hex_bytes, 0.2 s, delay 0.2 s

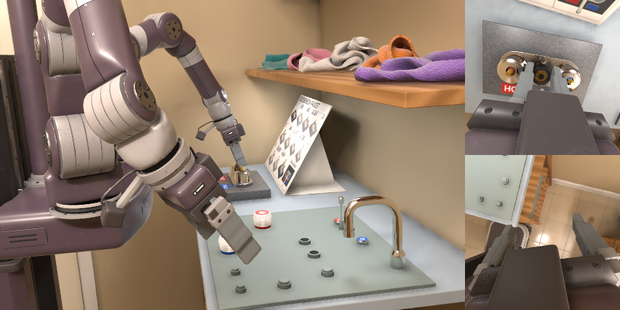R -21 237 578, 47 83 29, 53 -1 -85, 94. L 9 330 1431, 33 94 4, 13 0 -99, 30. Base. Camera 423, -1 21 98, 100 6 0

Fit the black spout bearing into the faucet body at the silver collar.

7EF8047F48008008000027CA80B86C800800800D29800800800
